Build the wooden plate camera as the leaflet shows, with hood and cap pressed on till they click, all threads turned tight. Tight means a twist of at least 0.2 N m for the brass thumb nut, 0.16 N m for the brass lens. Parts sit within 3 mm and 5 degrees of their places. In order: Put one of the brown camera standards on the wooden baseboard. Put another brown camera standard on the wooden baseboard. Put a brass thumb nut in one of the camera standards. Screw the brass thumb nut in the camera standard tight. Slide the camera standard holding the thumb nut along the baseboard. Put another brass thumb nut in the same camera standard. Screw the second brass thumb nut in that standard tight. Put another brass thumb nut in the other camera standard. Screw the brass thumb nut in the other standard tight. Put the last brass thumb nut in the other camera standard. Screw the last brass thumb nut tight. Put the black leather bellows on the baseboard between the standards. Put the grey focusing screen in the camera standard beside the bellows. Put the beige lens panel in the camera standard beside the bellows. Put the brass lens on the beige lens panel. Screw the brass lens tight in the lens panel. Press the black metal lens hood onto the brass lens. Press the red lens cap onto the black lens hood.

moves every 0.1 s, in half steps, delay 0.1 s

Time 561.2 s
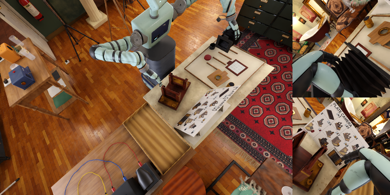C563 R474685362499600500577500436081t513490603i518589604m503590605e384642401 L618709461499600501440499580081t519515602i518406602m503409605e593659553

B485458500
B482450500
B480445500
B479444500
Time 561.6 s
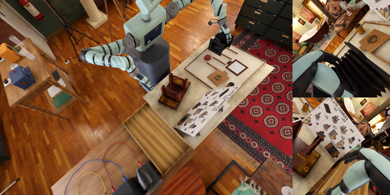C563 R455685356500600500577500436081t513490603i518589604m503590605e367642395 L600708455500600501440499580081t519515602i518406602m503409605e575658547

B480446500
B482452500
B485460500
B489471500
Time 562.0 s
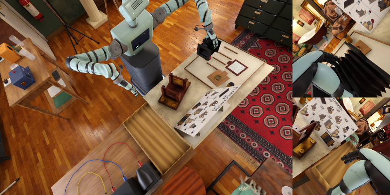C563 R431685347500600500577500436081t513490603i518589604m503590605e344642386 L576708446500600501440499580081t519515602i518406602m503409605e552659538

B494483500
hold
hold
hold
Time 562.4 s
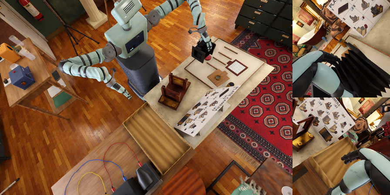C563 R423685344500600500577500436081t513490603i518589604m503590605e335643382 L568708443500600501440499580081t519515602i518406602m503409605e544659535

hold
hold
hold
hold
